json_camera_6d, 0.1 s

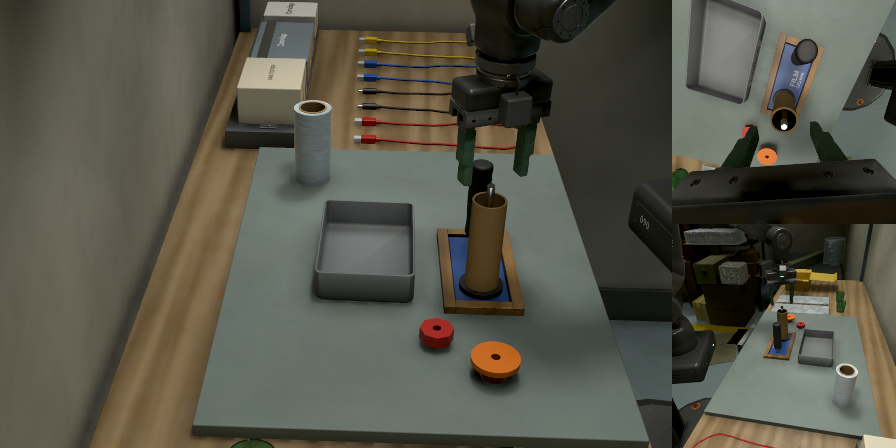R 193 -67 1177, -1 85 52, 94 -17 29, 66. Camera 755, 1 -85 -52
{"arm": {"position": [0.193, -0.067, 1.177], "rotation": [-0.338, -0.492, 0.802, 0.941, -0.168, 0.293], "gripper": 0.066}}

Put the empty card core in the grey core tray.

{"arm": {"position": [0.194, -0.066, 1.177], "rotation": [-0.337, -0.494, 0.802, 0.941, -0.168, 0.292], "gripper": 0.066}}
